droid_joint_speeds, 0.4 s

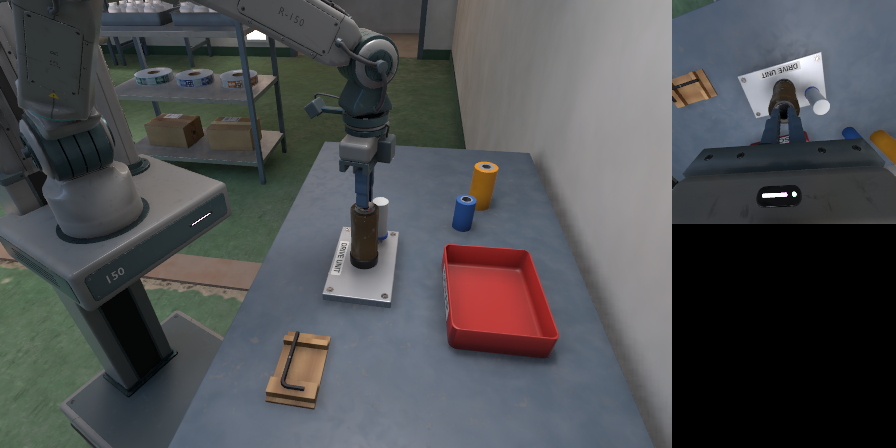R joints 12 38 54 101 -36 59 -136, 513 222 158, 0 0 -100, -20 98 0, 11. Torso joints 500. Camera 793 -282 523, -45 67 -59, 84 54 -3

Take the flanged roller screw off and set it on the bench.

[0.15, 0.13, 0.29, -0.02, -0.19, 0.16, -1.13, 1.00, 0.000]
